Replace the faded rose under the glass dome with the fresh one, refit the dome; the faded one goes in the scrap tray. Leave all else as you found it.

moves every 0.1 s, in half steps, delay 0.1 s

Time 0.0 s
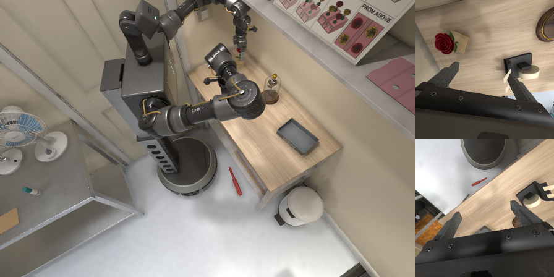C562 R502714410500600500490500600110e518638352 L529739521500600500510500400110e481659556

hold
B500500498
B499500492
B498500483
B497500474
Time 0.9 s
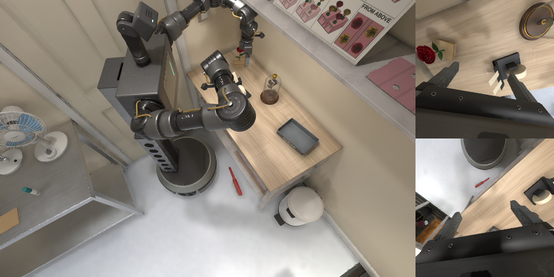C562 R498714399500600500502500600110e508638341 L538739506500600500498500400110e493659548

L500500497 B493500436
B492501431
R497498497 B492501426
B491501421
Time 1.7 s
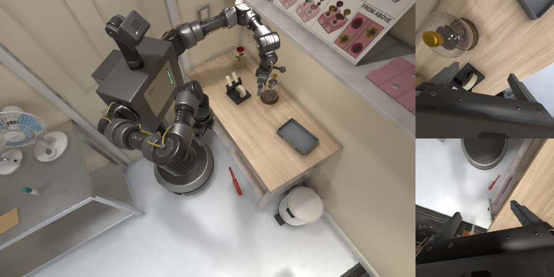C562 R476714366500600500540500592110e462638307 L554739450500600500460500408110e530659503

R498500499 L498498499 B490501412
B490501413
B491501415
B491501419
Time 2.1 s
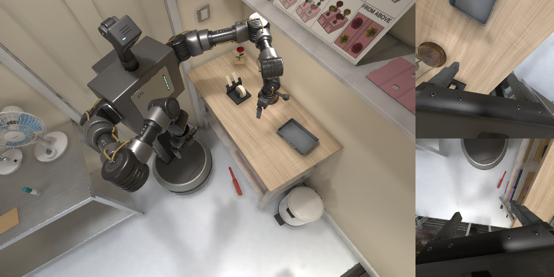C562 R453714348500600500564500577110e427638297 L551739407500600500436500423110e542659469

B492501421
B492501424
B492501430
B493501437
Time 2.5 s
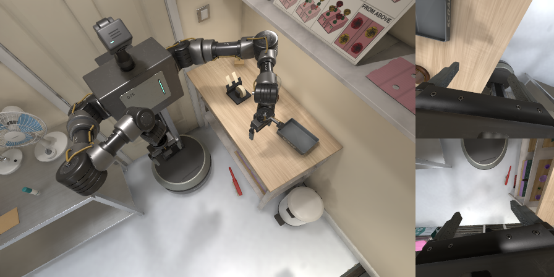C562 R434714340500600500578500563110e394638296 L542739378500600500422500438110e546659437

R500500503 L500500503 B494501442
B495501449
B495501456
L502500501 B496501464
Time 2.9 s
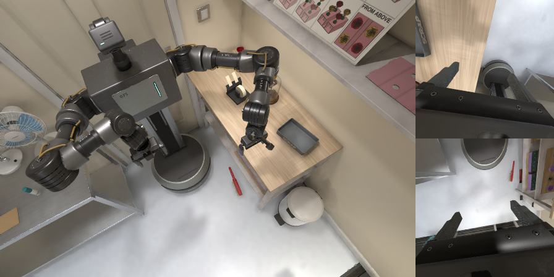C562 R416714337500600500588500547110e371639299 L529739354500600500412500453110e544659413

B497500473
R502498501 L502500504 B498500481
B499500489
R504500501 L503500503 B502500496
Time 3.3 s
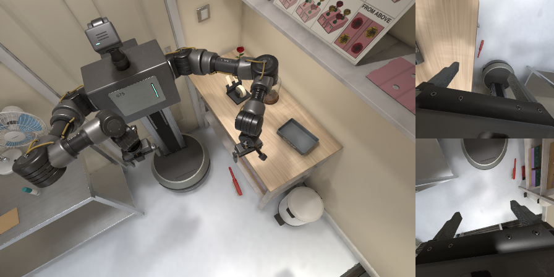C562 R409714336500600500591500541110e359638303 L523739345500600500409500460110e541659402

B509500500
B518500500
B527500499
B537500498
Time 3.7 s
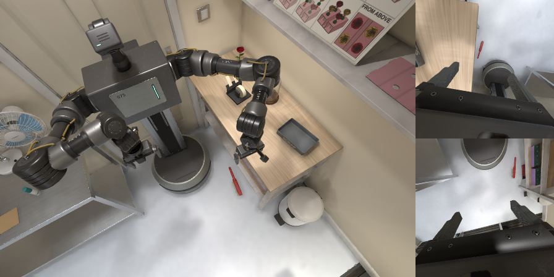C562 R411714333500600500591500541110e360638300 L525738342500600500409500459110e543659399

B545500498
B553500498
B559500498
B564500499
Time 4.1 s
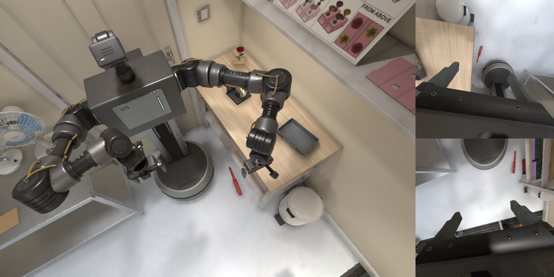C562 R419714314500600500591500541110e367639284 L532738324500600500409500460110e550659382

B568500499
B571500500
B573500500
B573500500
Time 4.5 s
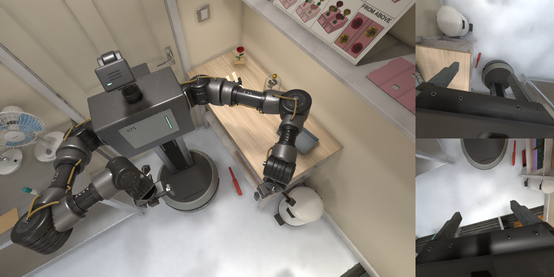C562 R430714288500600500591500541110e378639259 L544739298500600500408500460110e561659357

B569500500
B567500500
B563500500
B558500500
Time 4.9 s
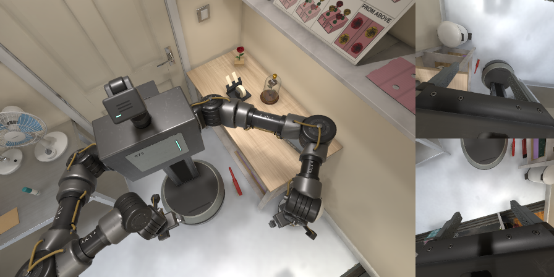C562 R442715262500600500591500541110e390639232 L556739271500600500408500460110e573659330

B551500500
B544500500
B535500500
B525500500
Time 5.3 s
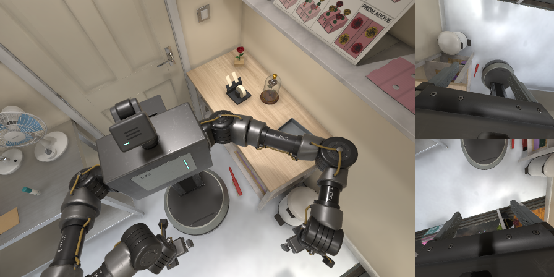C562 R450715243500600500591500541110e399639212 L564739252500600501408500460110e581659310

B516500500
hold
B501500505
B499500511
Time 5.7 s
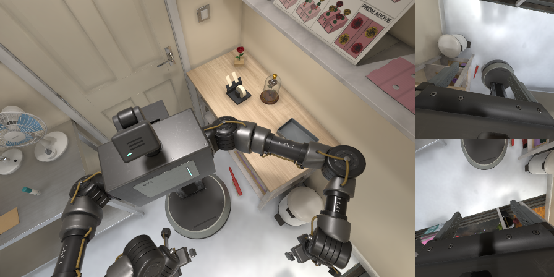C562 R452715238500600500592500540110e401639205 L566739247500600500408500460110e584659303

B500500519
B500500525
L504502501 B500500532
B500500538
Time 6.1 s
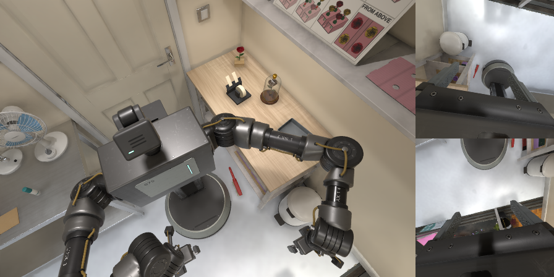C562 R457715240500600500589500545110e407639204 L570739255500600500411500455110e585659310

R500498503 B500500543
B500500548
B500500554
B500500560
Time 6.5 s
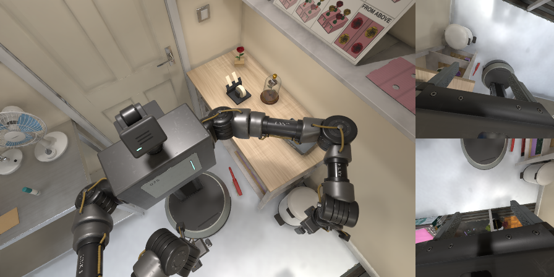C562 R469714243500600500583500556110e423638202 L579739273500600500417500444110e587659328

L502500501 B499500566
R502500501 L500500503 B499500570
B500500574
B500500578
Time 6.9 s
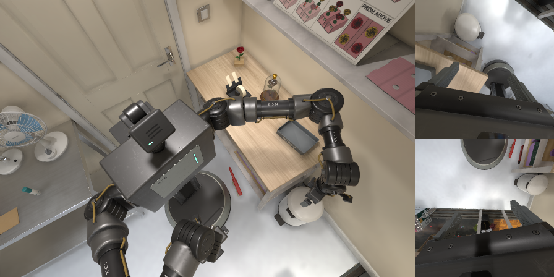C562 R485714252500600500571500571110e446638203 L588739302500600500429500430110e586659357

B500500581
B500500582
R499500502 L499500502 B500500587
B500500588
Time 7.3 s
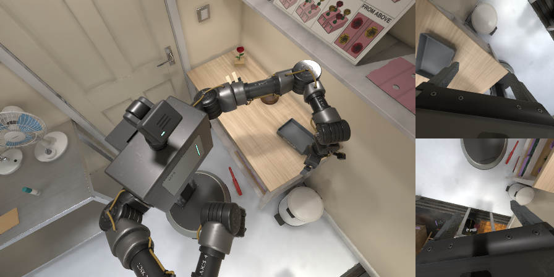C562 R503715266500600500552500585110e476638209 L591739339500600500447500415110e576659391

B500500588
B500500589
B500500591
B500500589
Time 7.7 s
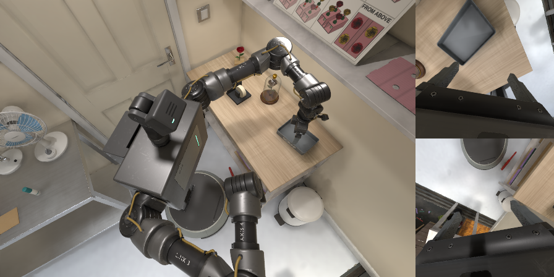C562 R517715286500600500529500596110e506639224 L584739379500600500471500404110e557660425

B499500590
B499500589
B500500586
B500500584
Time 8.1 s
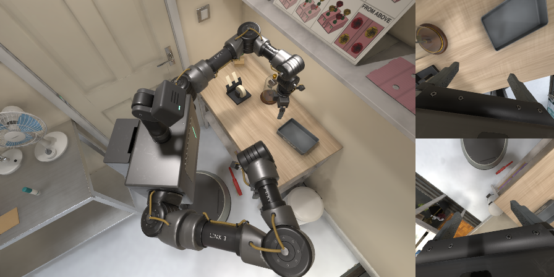C562 R526715309500600500504500600110e531639246 L568739416500600500496500400110e529660454

B500500580
B500500577
B500500574
B500500570
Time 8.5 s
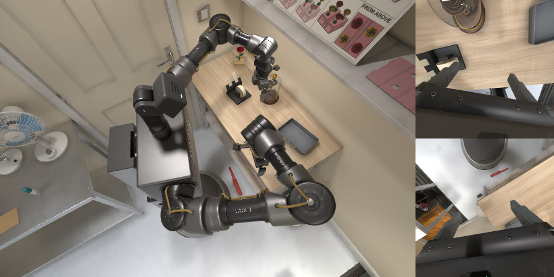C562 R530715331500600500481500598110e549639272 L546739444500600500519500402110e499660473

B500500566
B500500560
L501498498 B500500554
L503498497 B500500549
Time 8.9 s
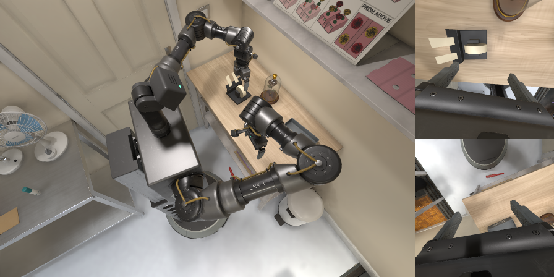C562 R528714349500600500463500593110e558639295 L523739463500600500536500407110e471660483

B500500544
B500500538
R501500498 B500500531
L501500498 B500500525
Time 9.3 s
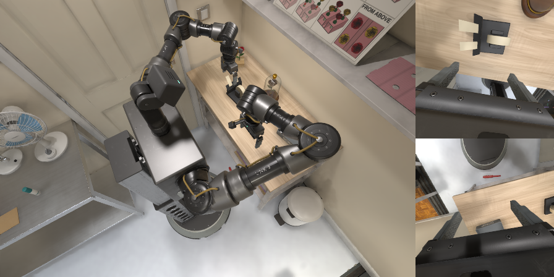C562 R526714360500600500452500588110e562639311 L507739473500600500547500412110e452659487

R501500496 B500500518
L503498497 B500500511
hold
hold
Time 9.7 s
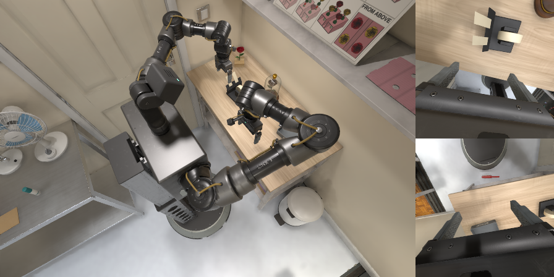C562 R524715364500600500448500586110e564639318 L501739476500600500551500414110e443659487

L501500498
hold
hold
R500500503500502500460 L501500498500500500462
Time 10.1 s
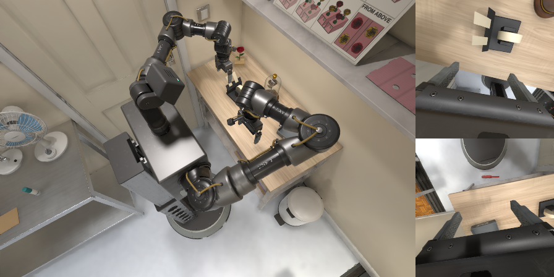C562 R525715364500600500448500586110e564639319 L501739476500600500551500414110e443659487

R504502511503506505460e502498491 L508502496499502494500
R510506523507514511460e505496481 L519502495500506487500e489498504
R518512545512524520460e510500472 L535506492499508476500e478504508
R524516563516532528469e514506467 L553508489498510465500
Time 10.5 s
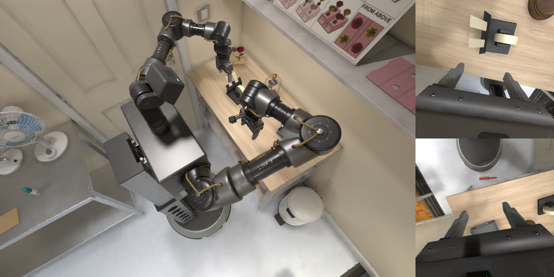C562 R526715368495600503454495589070e564638317 L504739475506600500549497413081e443660488

R534518585521544538500e525532463 L574514485495508449500
R545520603526554544500e534570468 L591514483496506435500
R554524618531560551500e537600473 L600512481501504429500
R557524626534566553500 L604510479507502428500
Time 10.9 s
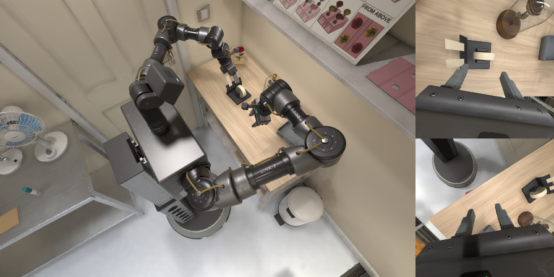C562 R532719383476595519483476596046e568644311 L517742473535594497541481411072e435666491

R563522628534568553500 L601514477517504434500
R567522627533568555500 L593518475527504442500
R569522625534566556500 L580524475535506451500
R573524626536568555500 L567528477536504459500e523580485
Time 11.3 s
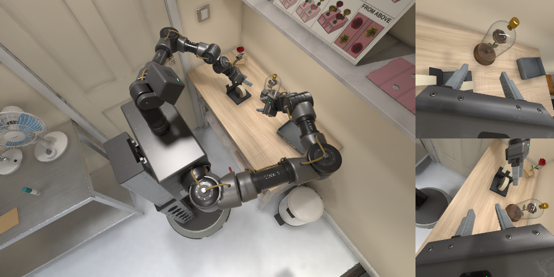C562 R546724412459571558545460580046e574668309 L540745467575566506527478406072e431681491

R574524624534568553500 L555528480533500465500e525574482
R575524623533568555500 L547526484528498469500e529572477
R573524613532566552500 L537524489524496473500
R568524604531560548500 L530522491519494477500
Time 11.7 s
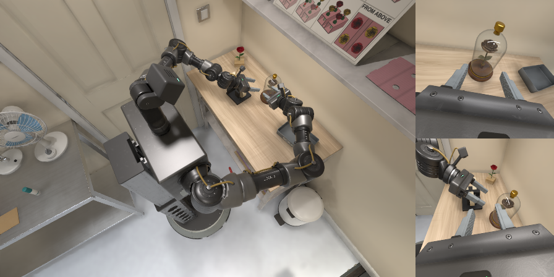C562 R561729437472541587587473541046e570693313 L551751464588545517523493403072e437696488

R559522586526552541500 L525518492515492479500
R548516567520542532500 L518514494511492483500
R533512548515532523500 L511508496507494488500
R520508532510522516500 L507504498505496491500
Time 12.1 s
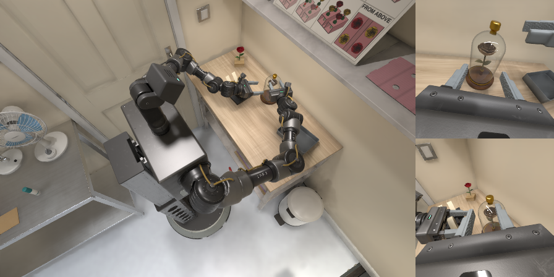C562 R571733452492523597599493510046e561711324 L555754462591532525526499404072e442707482

R509504518505512509500 L504502498
L501502498501498498500
hold
R500500500
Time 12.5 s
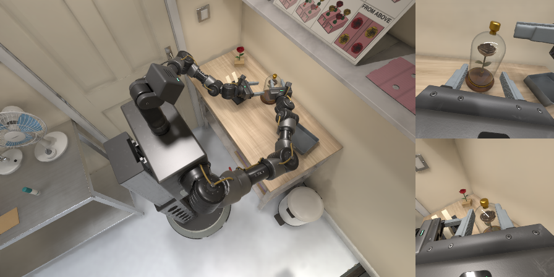C562 R574734457500518598600500500046e557714328 L556755462592528527529500404072e444710481

hold
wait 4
R498498499
hold
hold
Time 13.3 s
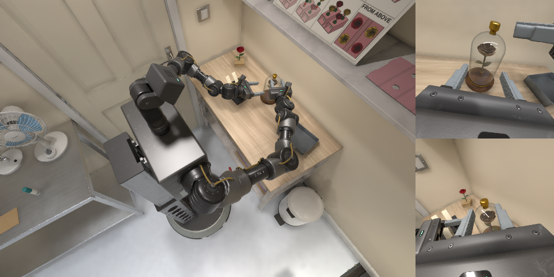C562 R574734457500518598600500500046e557714328 L556755462592528527529500404072e444711480

R500500500
hold
R500500503
R499502517
R499506533501500498500
R498508550
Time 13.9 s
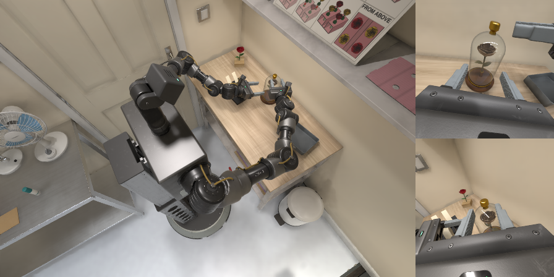C562 R574734458500518598600500500046e556714329 L556755462592528527529500404072e444711480

R500510557
R500506551
R501506534500502500500
R500502516
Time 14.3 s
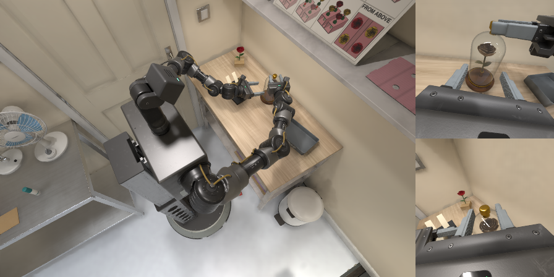C562 R574736468500518598600500500046e549710342 L556755462592528527529500404072e444711480

hold
hold
hold
hold
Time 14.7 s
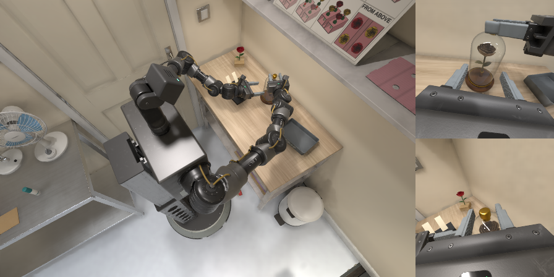C562 R574736470501518598600500499046e547709346 L556755462592528527529500404072e444711480

hold
hold
hold
R500500500500500500460
R500500500500500500460
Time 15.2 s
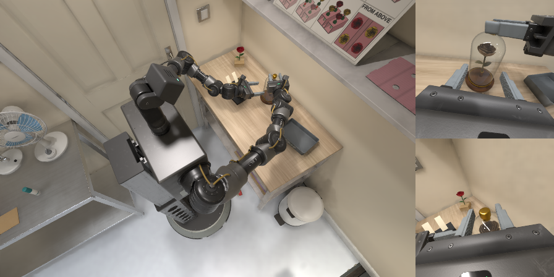C562 R574736470501518598600500499046e547709345 L556755462592528527529500404072e444711480

R500500500500500500460
hold
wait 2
R500494500
R500486500
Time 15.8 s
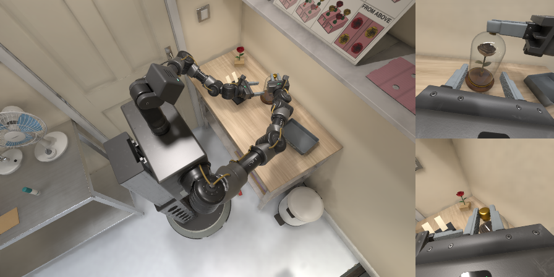C562 R574736471501518598600500499023e547709346 L556755462592528527529500404072e444711480

R500468500
R498452499
R500434497
R500418497
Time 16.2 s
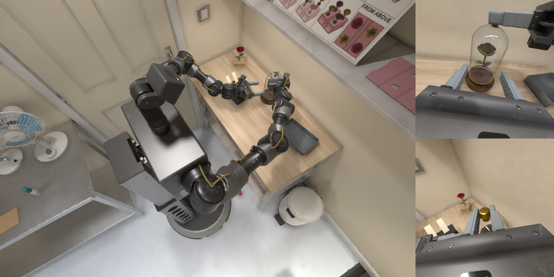C562 R574731471501518598600500499023e549707344 L556755462592528527529500404072e444711480

R500402500
R498398499
R500394500
R500394500
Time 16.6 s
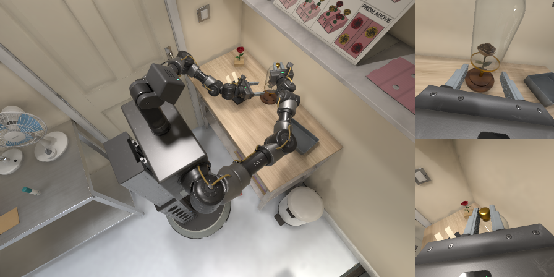C562 R574713470501518598600500499023e554699341 L556755462592528527529500404072e444711480

R500394500
R498394499
R500402497
R498412499
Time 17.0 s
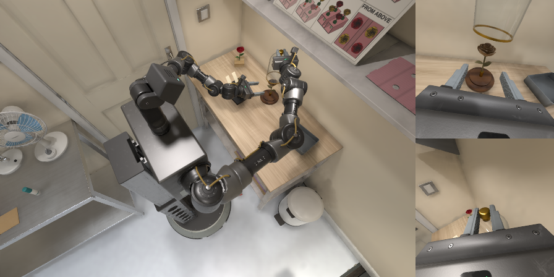C562 R574692470501518598600500499023e558687341 L556755462592528527529500404072e444711480

R498428499503500500500
R500446500
R500468500
R500484500
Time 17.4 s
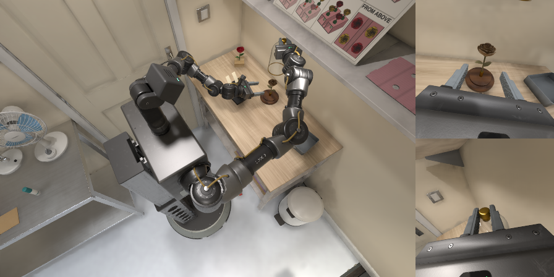C562 R574677470501517598600500499023e558678342 L556755462592528527529500404072e444711480

hold
hold
L512494502
L526488506
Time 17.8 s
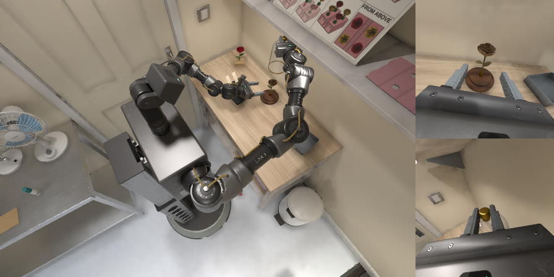C562 R574675471501517599600500499023e558677342 L556755462592528527529500404072e444711480

L546482514
L557480518e538482492
L565484522e546482488
L565490519e548492482
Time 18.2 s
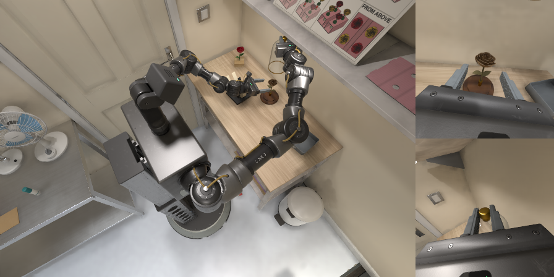C562 R574675471501517599600500499023e558677342 L566752466592528527529500404072e449709479

L553500514500500500500e538500482
L536504509e525502485
L519504505e513504490
Le505500497
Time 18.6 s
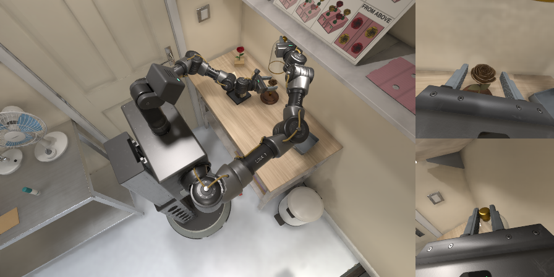C562 R574675470501517599600500499023e558677342 L577752468592528527528500404072e457708476

hold
hold
hold
L498500499500500500460
L498498499500500500460
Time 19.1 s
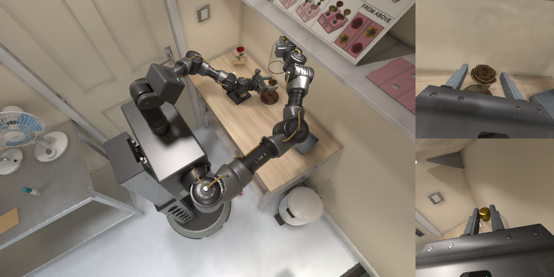C562 R574675470501517599600500499023e558677342 L577752469592528527529500404072e458708475

L498498499500500500460
L500498500500500500467
hold
hold
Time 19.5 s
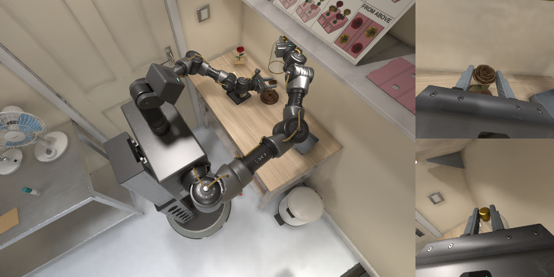C562 R574675470501517599600500499023e558677342 L577752469592528527529500404045e458708476

L498498499
L498486499
L500474500
L500464500
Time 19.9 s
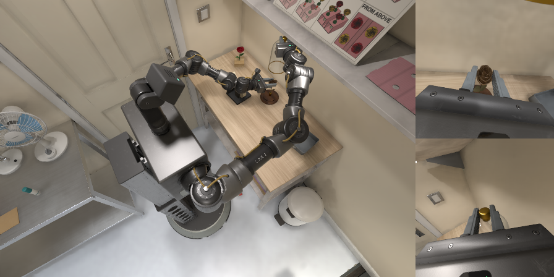C562 R574676471501517599600500499023e558677342 L577750469592528527529500404032e457707476

L498464499
L500474490492494501500
L502494478482488503500
L506520461471480507500e524514480
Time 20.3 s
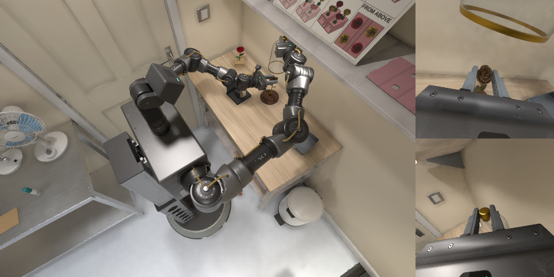C562 R574675471501517599600500499023e558677342 L577745468592529528530498405031e457704477

L512538450462472508500e537530463
L523540436457468509500e550542448
L531534430454468509500e556550434
L538524428453466511500e561550421
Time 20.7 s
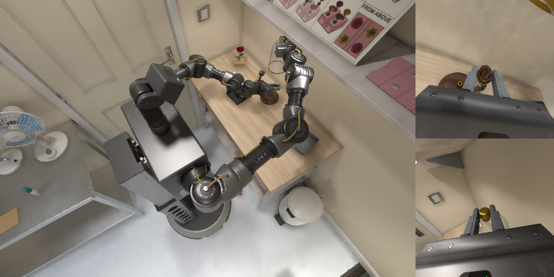C562 R574676471501517599600500499023e558677342 L580751457583543535549474417031e464710471

L540520425453466511500e567550408
L545514423453466511500e569542396
L545512423454468512500e568530390
L543508419453466511500e568516388
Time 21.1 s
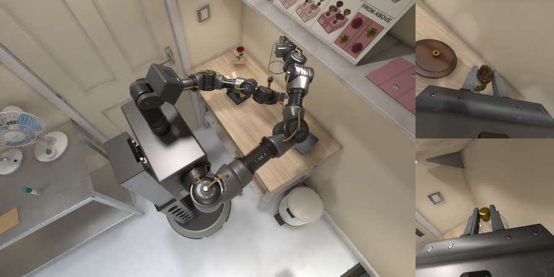C562 R574675471501517599600500499023e558677342 L589755442570561536569454443031e477720453

L538510418453466511500e564504390
L532506416454466509500e557492394
L525506412456468510500e549484401
L512506406454468509500e539486411
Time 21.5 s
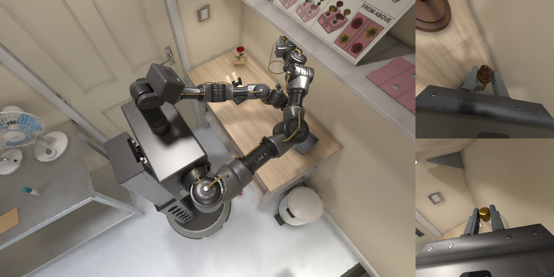C562 R574675470501517599600500499023e558677342 L597758425557577528582447479031e490721430

L500506405456468510500
L492514411460470508500
L488526423465474508500
L489534453478484505500
